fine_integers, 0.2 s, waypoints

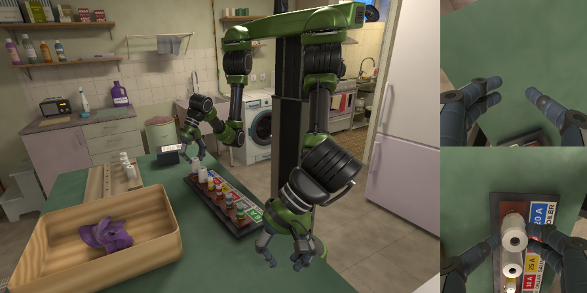R 464 -98 118, -4 2 -100, -100 1 4, 29, tips 0 -23 144, 12 23 146, -12 23 146. L 599 471 113, 0 0 -100, 77 -63 0, 30, tips 0 24 145, 12 -23 147, -12 -23 147. Base. Camera 902 685 529, -55 -74 -38, -78 62 -7
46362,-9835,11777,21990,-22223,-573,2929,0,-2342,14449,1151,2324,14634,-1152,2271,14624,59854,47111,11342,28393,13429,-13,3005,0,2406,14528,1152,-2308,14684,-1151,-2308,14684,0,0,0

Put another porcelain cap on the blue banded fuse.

46369,-9847,10230,22017,-22238,-549,1458,0,-1246,14100,1152,1295,14370,-1152,1316,14392,59845,47113,11345,28405,13434,-1,3003,0,2444,14615,1152,-2343,14693,-1152,-2343,14693,1,-9,0
